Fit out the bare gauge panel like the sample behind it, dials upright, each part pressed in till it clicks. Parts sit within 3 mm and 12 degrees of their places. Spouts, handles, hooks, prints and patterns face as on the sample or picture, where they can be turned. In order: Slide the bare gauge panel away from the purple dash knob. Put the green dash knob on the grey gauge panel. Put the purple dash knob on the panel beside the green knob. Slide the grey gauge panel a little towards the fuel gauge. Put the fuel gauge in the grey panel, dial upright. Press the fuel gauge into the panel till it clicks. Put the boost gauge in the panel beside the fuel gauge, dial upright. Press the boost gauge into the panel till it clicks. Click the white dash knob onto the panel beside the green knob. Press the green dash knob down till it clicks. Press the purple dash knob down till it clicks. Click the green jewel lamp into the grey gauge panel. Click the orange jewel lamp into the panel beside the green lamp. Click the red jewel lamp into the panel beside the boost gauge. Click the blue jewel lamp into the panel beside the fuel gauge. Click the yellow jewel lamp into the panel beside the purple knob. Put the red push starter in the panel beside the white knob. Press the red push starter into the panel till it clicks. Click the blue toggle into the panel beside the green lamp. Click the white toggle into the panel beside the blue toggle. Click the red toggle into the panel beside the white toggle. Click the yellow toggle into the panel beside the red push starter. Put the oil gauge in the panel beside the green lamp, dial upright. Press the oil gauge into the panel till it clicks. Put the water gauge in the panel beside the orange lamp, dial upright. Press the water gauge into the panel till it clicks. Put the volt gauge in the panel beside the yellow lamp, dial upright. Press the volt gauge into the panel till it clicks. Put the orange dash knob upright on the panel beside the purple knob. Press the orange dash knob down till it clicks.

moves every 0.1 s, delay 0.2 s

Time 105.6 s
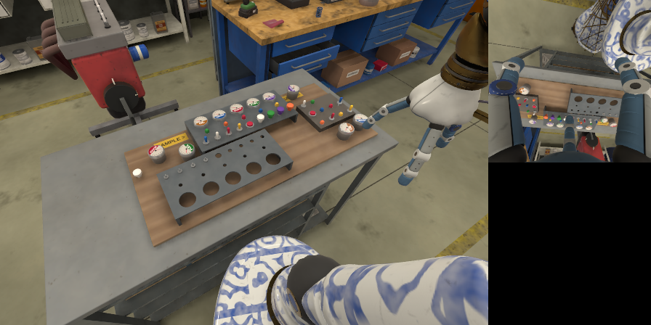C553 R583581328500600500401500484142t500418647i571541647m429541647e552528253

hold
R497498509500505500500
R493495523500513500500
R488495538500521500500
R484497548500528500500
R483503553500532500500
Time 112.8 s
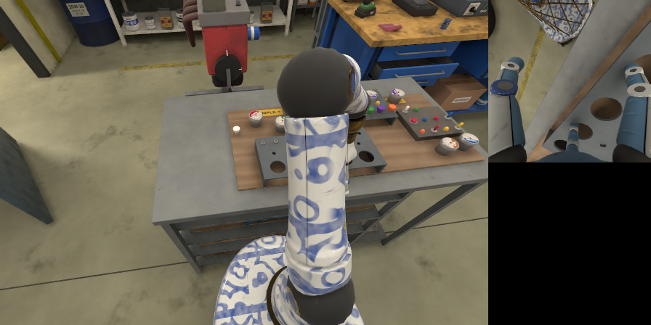C553 R573648352504597477485523596142t500418647i571552644m428552644e527540315

R502499485499501500500i495476505m506474505
Ri495475504m505474504
Ri495476504m505475504
hold
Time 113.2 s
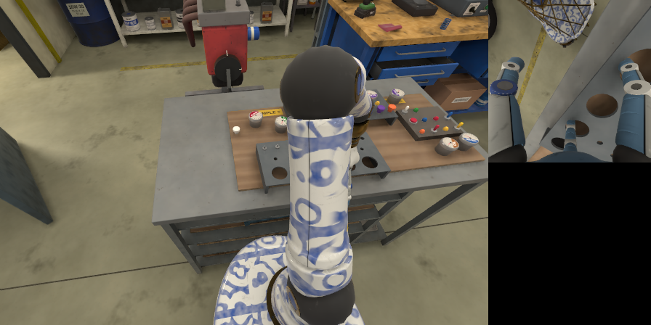C553 R574648349503597478485523596142t500418647i572540647m429540647e528539314

Ri495482503
R501499495i496483502m504483502
R501499498m503484501
R500498500i497487502m502486501
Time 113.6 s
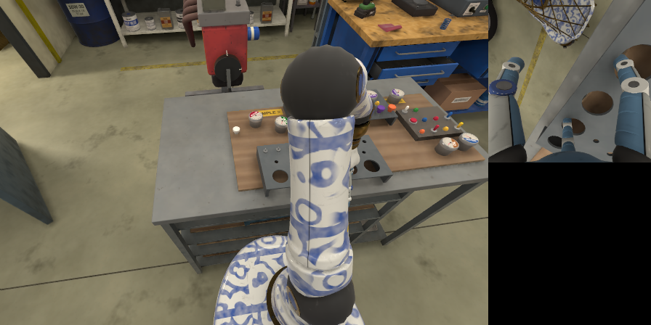C553 R574649348503597477485523596142t500418647i571534648m430533648e528539314

R500498501i497491501m501490501
Ri497495501m501494501
Ri498499500m501498500
Ri499502500m500501500
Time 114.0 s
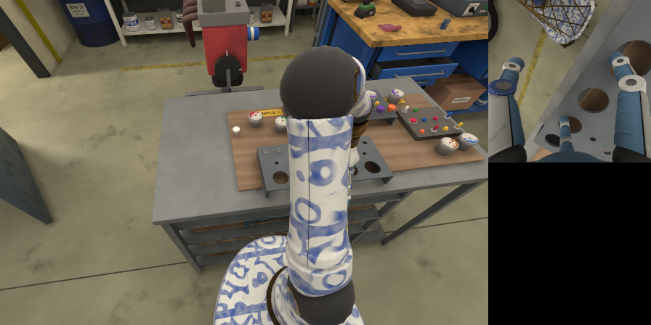C553 R574648350503597476485524596139t500418647i571526649m429526649e528540315

Ri500504500m500503499
R500498500i500505500m499505499
R500491500i500508499m498506499
R500482500i500510499m499510499
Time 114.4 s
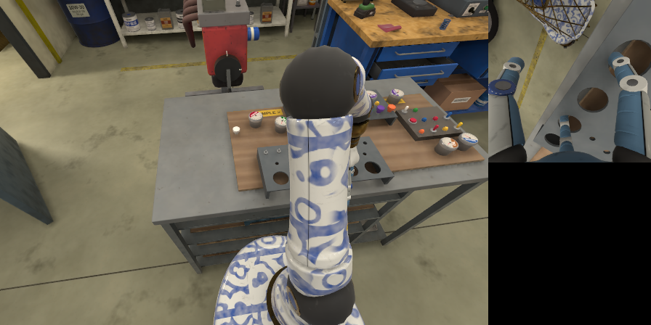C553 R574648350503597476485524596141t500418647i570530648m430529648e528540315

R500479500i501509498m500510499
R500481501
R500489500
R500496500
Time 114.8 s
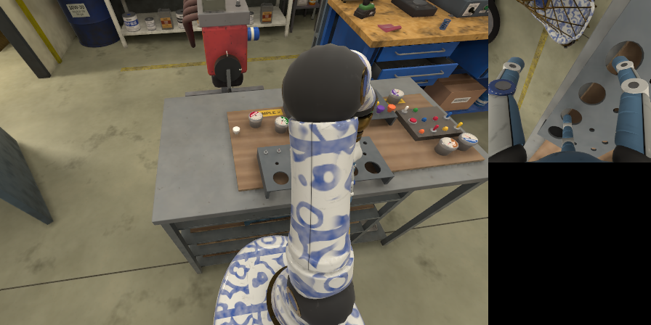C553 R574641350504597477486524596142t500418647i570539647m429539647e528537311

hold
hold
Rt500506500m504498499
Rt500513503m513493503
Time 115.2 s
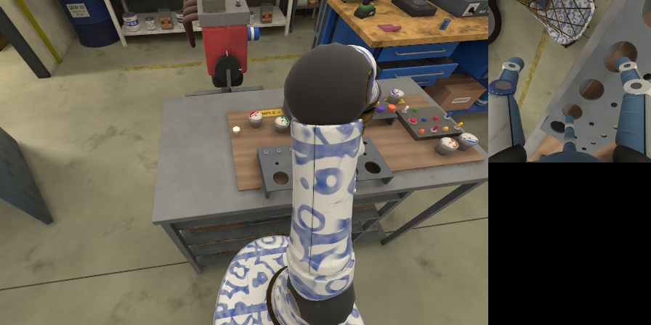C553 R574639350504597476486524596142t500418647i571541646m429540647e528536310

Rt500531506m528484506
Rt500531504m529483504
Rt500525502m524486501
Rt500515498m515491498
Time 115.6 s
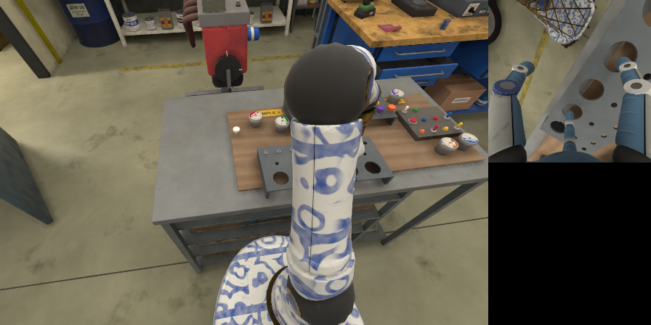C553 R574639350504597476486524596106t500449652i571541646m456525652e528536310

Rt500512497m511494496
Rt500511496m509495496
Rt500508496
hold
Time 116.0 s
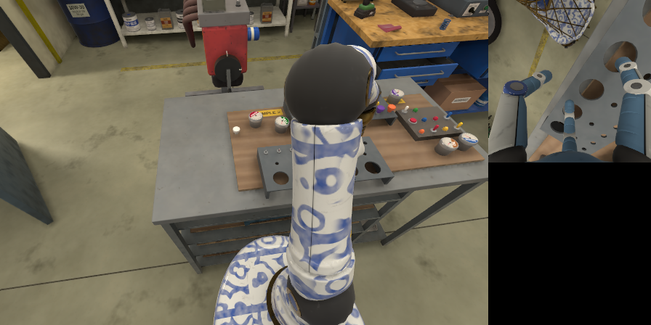C553 R574639350504597476486524596085t500465648i571541646m470517648e528536310

hold
hold
R507498504502501503500
R515495508504502507500
R521496511507504511500
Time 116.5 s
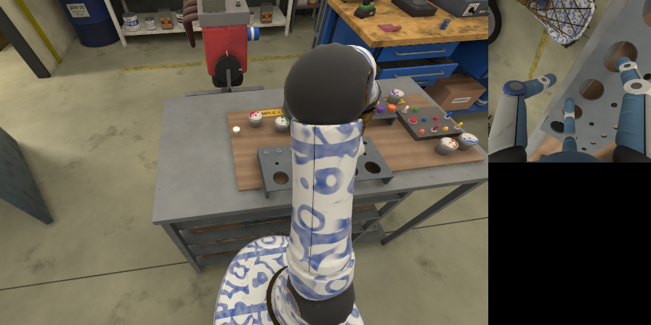C553 R575639350502597477486523596082t500468646i571541646m472516647e529537311

R523497512509505514500
R525498513510506515500
R526498514511506515500
R526499514511505515500e532513514
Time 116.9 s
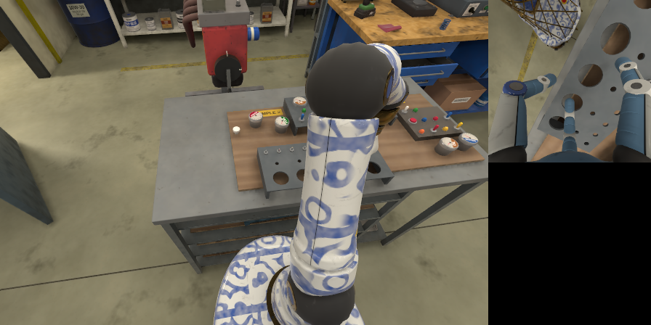C553 R582637355485598487488512599082t500468646i571541646m472516647e540539316

R525499513511505514500
R525500513511506514500
R525500513512506514500
R525501513512506514500
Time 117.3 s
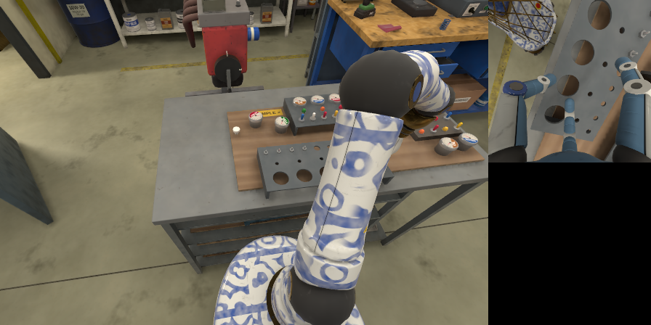C553 R594637363461592505497493600082t500468646i571541646m472516647e555546321

R524501513512506514500
R524501513512505514500
R525502512512505513500
R524502512512506513500
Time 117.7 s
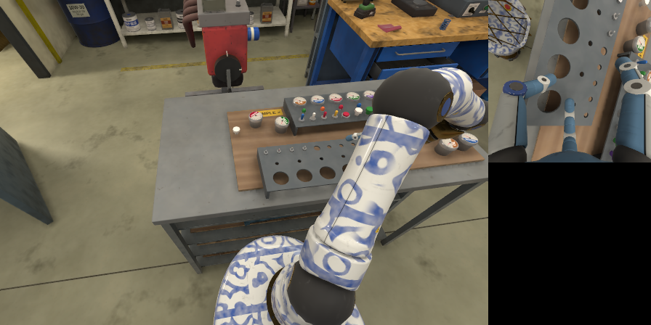C553 R603637368445581522507479597082t500468646i571541646m472516647e572555323

R524503513513506513500
R525504513513506513500
R524505512512506513500
R519506510511506511500
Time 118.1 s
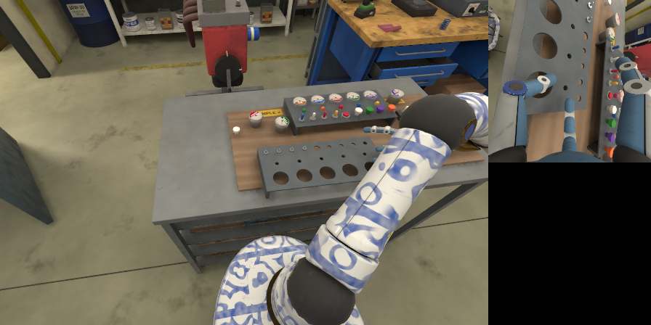C553 R614638375432561541521463590082t500468646i571541646m472516647e588567322

R515507508510505509500
R508506505506503505500
R503504502
hold
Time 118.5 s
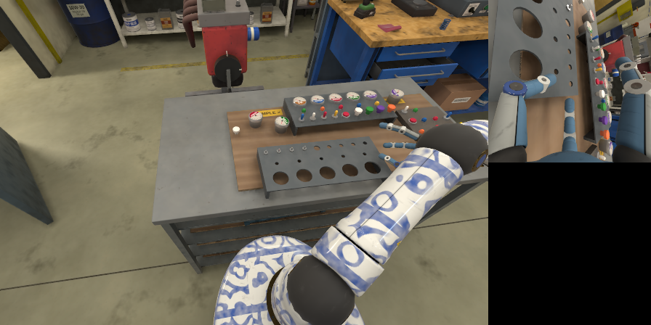C553 R621640379428546552532456584082t500468646i571541646m472516647e597577319

hold
hold
R512496507501503502500
R524496514503507505500
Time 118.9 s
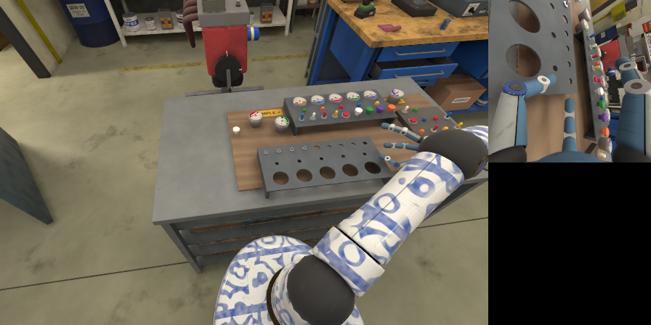C553 R621641380428545553533455583082t500468646i571541646m472516647e598577319

R530511517506512507500
R528528517507514507500
R519538511507514507500e511534497
R510538505507513506500
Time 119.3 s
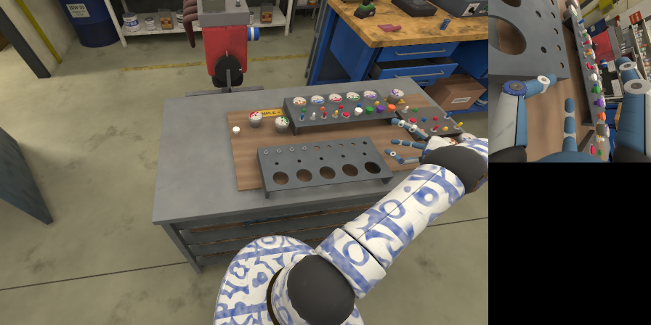C553 R632645387433535565548454575082t500468646i571541646m472516647e605590316

R503525501504508503500
R501510500
R500502500
hold
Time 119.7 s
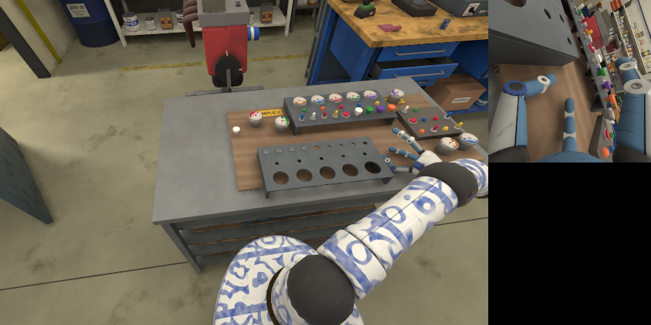C553 R634656388439527574558452566082t500468646i571541646m472516647e607597316

hold
hold
R499500506
R498499512500501500500
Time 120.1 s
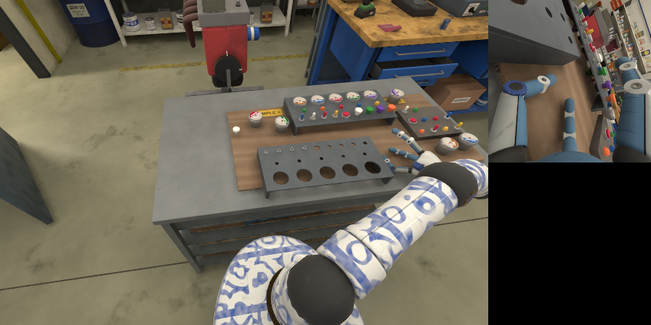C553 R634656388439528574558452566082t500468646i571541646m472516647e607597316

R497499515
R497499515499502499500
R498499516
R497498518
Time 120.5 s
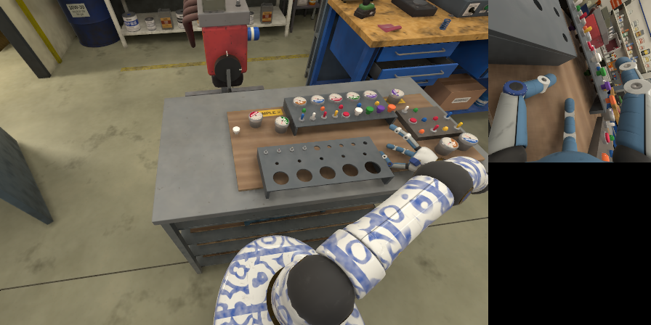C553 R633655394440528575559452565082t500468646i571541646m472516647e606598318

R497499519499502500500
R497499520499503500500
R497498521499503499500
R497499522499503499500
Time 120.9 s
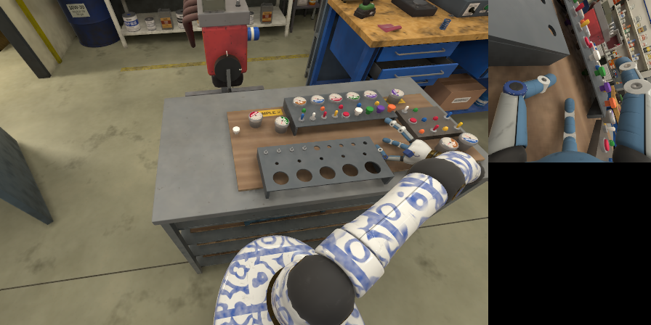C553 R632655403443530576561453564082t500468646i571541646m472516647e604599320

R496498522499503499500
R496498522498504499500
R496497523497507499500
R496497522496509498500
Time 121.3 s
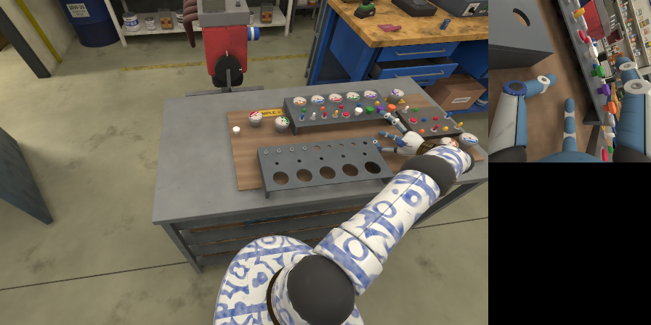C553 R630654412446532578563453562082t500468646i571541646m472516647e601600324

R496498516495512497500
R497500510493516497500e477462512
R497502505492517496500
R497503503493516496500
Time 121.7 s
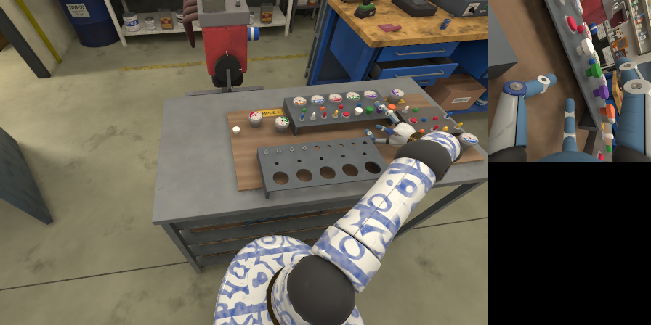C553 R629654419462539584572455554082t500468646i571541646m472516647e594588328

R497503508499511499500
R496502515505505501500
R495502520508502502500
R495501520509502502500
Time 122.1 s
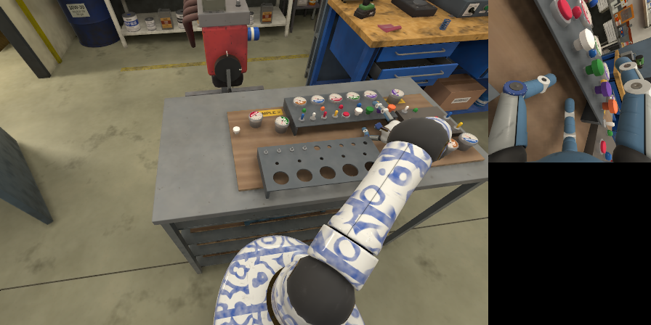C553 R628655423477542588579455542082t500468646i571541646m472516647e589581330

R495501519508503502500
R495501517507503501500
R496500517506502501500
R496501515504502501500
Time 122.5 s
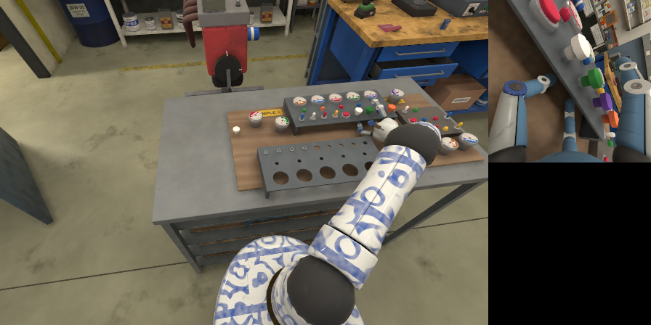C553 R626656431479531593581452534082t500468646i571541646m472516647e589587332

R496501514503503500500
R496501512502502500500
R497500507
R499499502500501500500
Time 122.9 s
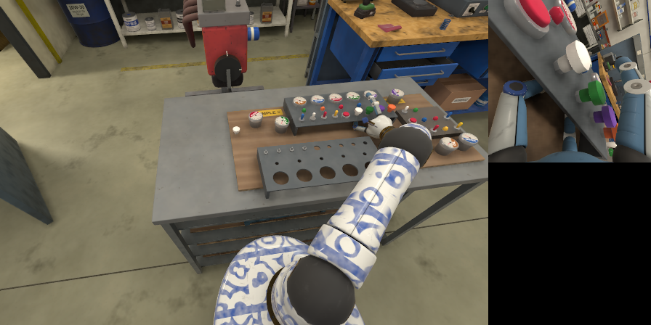C553 R624656438481526595582452529082t500468646i571541646m472516647e589590334

R500499500
hold
hold
hold
R499500503
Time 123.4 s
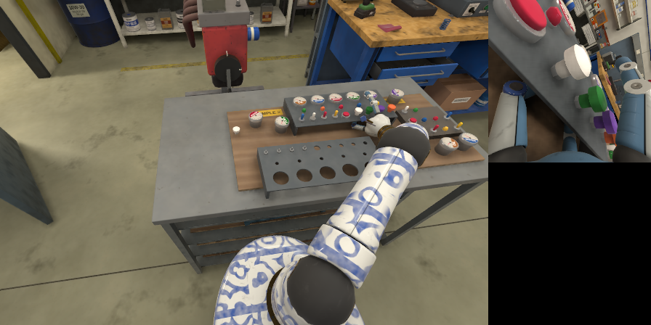C553 R624656438482526595583452529082t500468646i571541646m472516647e588590334

R497501507
R495501510500501500500
R494500510
R494500509501501500500
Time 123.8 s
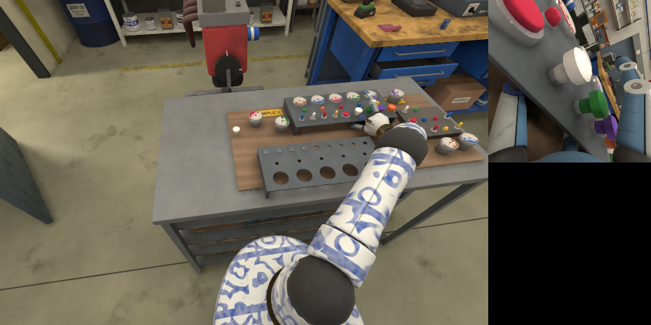C553 R623656441483526595583452528082t500468646i571541646m472516647e587591335

R494500507
R497500504501500500500
R499499501
hold
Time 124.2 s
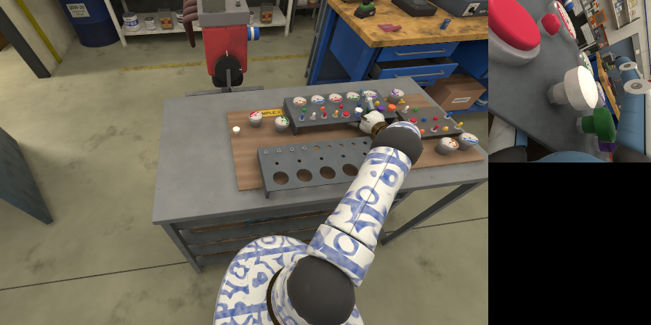C553 R620656444483525595583451527082t500468646i571541646m472516647e586592336

hold
Rt500503501m503498500
Rm503499501
Rt500503501m503499501
Rt500504501m503498501
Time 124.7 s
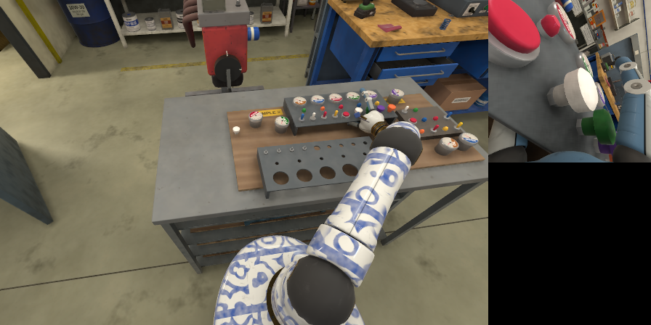C553 R620656444483524596583451527079t500470647i571541646m474515647e586592336

Rt500505500m504498500
Rt500506499m504497499
Rt500506499m505497499
Rt500506499m504497499
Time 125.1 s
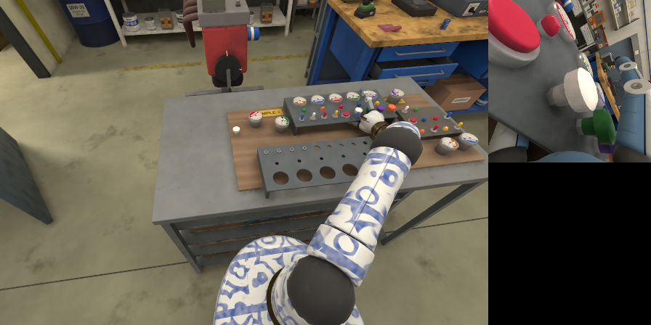C553 R620656444483524596583451527072t500476647i571541646m478513648e586592336

Rm504498499
Rt500506499m504497499
Rt500506499m504496499
Rt500506499m503495499
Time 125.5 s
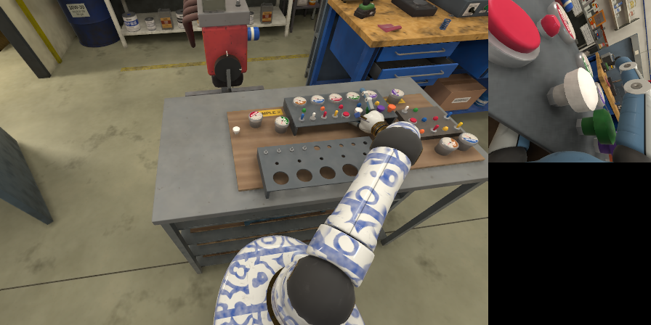C553 R620656444483524596583451527069t500480647i571541646m480513648e586592336

R501500499t500506498m504493498
R503500496m504492498
R506499492499500500500
R508498488
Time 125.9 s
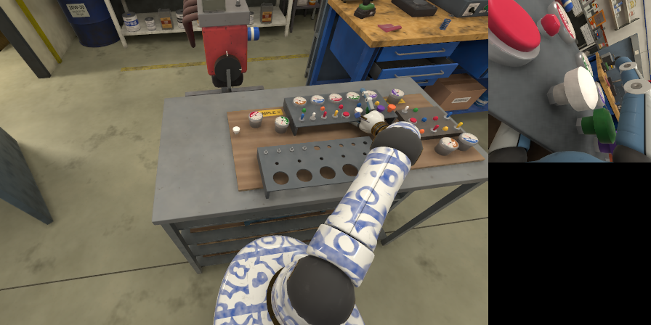C553 R621656443483525595583451527068t500481647i571541646m478513648e587592336

R508499486499499500500
R507499484499497500500
R506499483498497500500
R505498482497497500500
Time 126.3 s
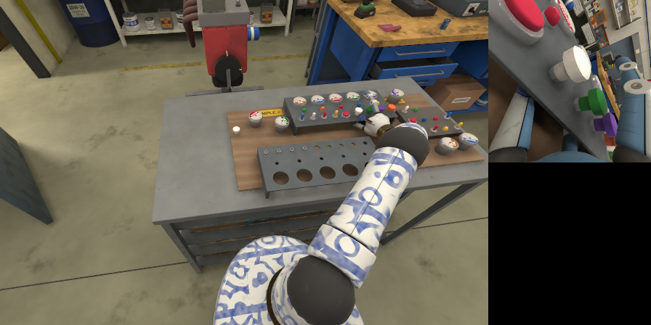C553 R625656436481526595582452530068t500481647i571541646m478513649e589590333

R504498481495497499500e499489497
R505499480493497498500
R505498480492497498500
R505498480492497498500
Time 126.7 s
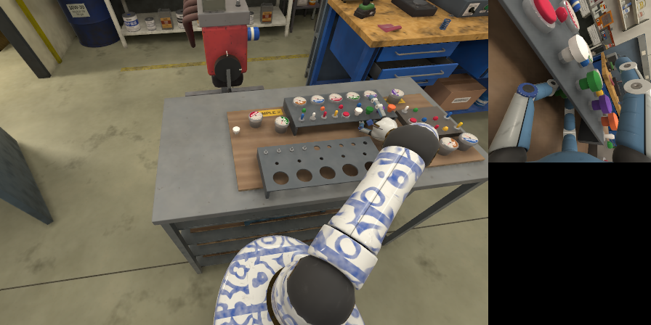C553 R627655428478534591580453537068t500481647i571541646m478513649e589585332

R505498481491498498500
R504495484492498499500
R503490488495499499500
R502486493497500499500
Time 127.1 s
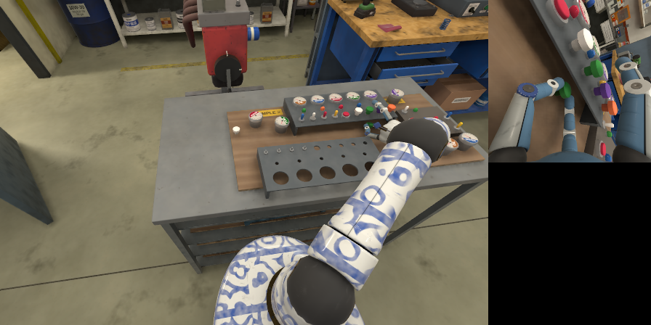C553 R629654420477545586578456544068t500481647i571541646m477512649e588579330

R500483497
R500482500
R500483500500499500500
R500485500
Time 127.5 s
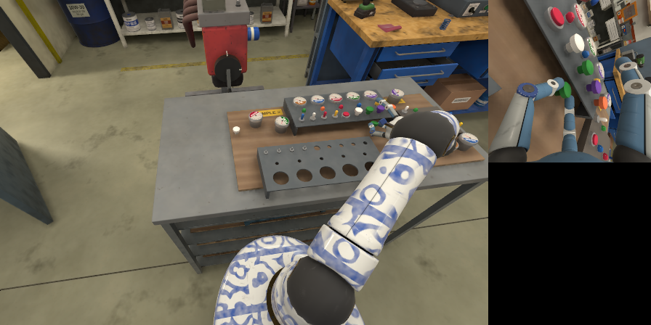C553 R630647419477547585578456545068t500481647i571541646m477512649e586574328

R500488500
R500492500
hold
hold
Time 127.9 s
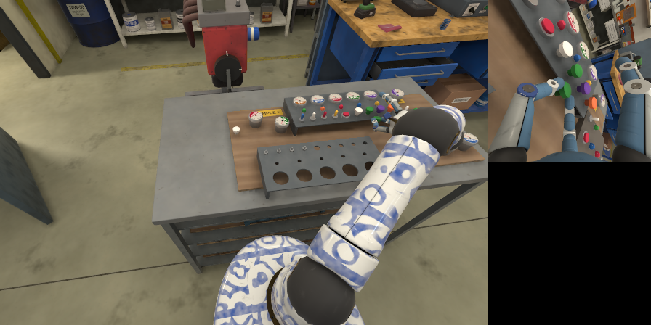C553 R630642419477547585577456545068t500481647i571541646m477512649e586571327

hold
R491491497501496500500
R481482492503492500500
R470482486504488499500
R461488483505485499500e492485496
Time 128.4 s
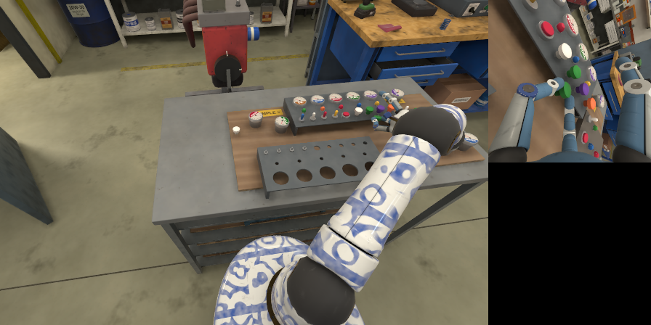C553 R626639417472545585575455549068t500481647i571541646m477512649e585568326

R455493482505483500500
R454496481505482501500
R454499480505482501500
R454500480505482501500
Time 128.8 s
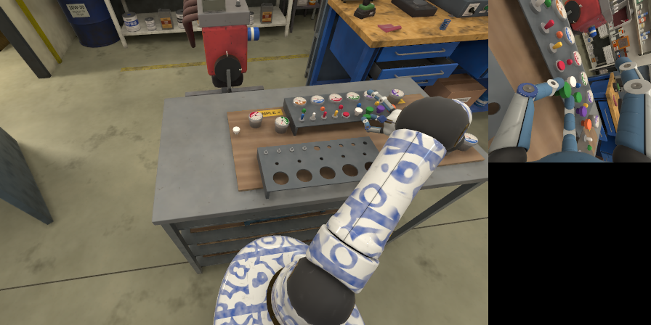C553 R610635410456540580564451559068t500482647i571541646m477512649e581562324

R454500480505482501500
R454500481505482502500
R453501481505482502500
R454501481505482502500e492499505
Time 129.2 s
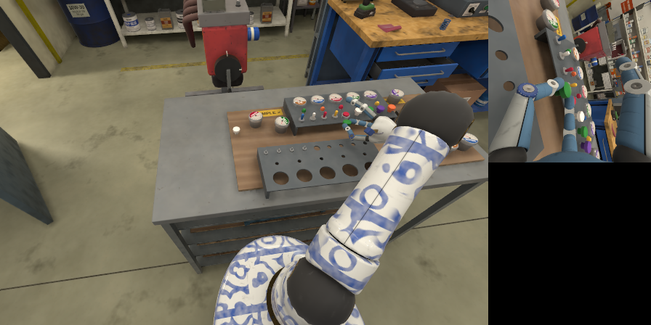C553 R590635401436534569548446570068t500482647i571541646m477512649e579560323

R454500481504482503500
R454501481504482503500
R453501480504482504500
R454502481504483504500
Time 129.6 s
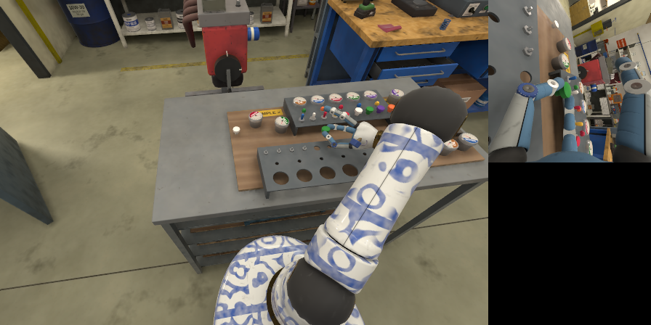C553 R567635391418526551529443577068t500482647i571541646m477512649e576559324

R457504483504484503500
R463506485503486503500
R478506491501491502500
R492506497
